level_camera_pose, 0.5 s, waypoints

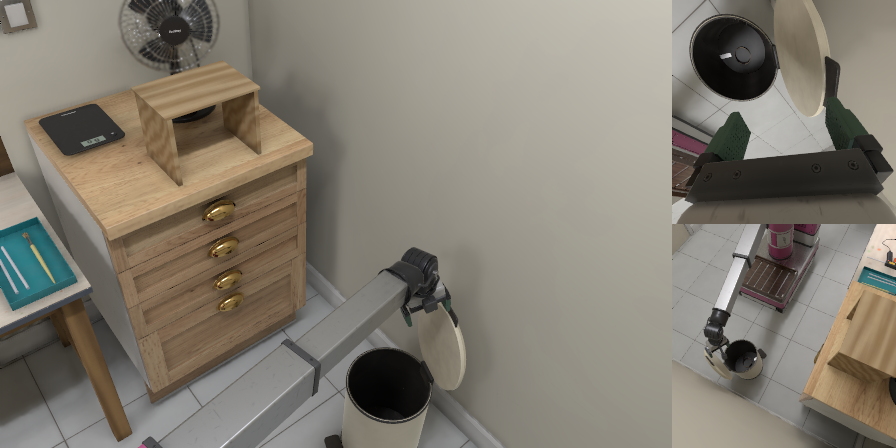R 273 1127 956, 24 97 8, 92 -25 30, 94. Camera 1771, 3 66 75, 100 -4 0
R568782489524597508592475530094

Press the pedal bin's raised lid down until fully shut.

R575779491524597508592474530094
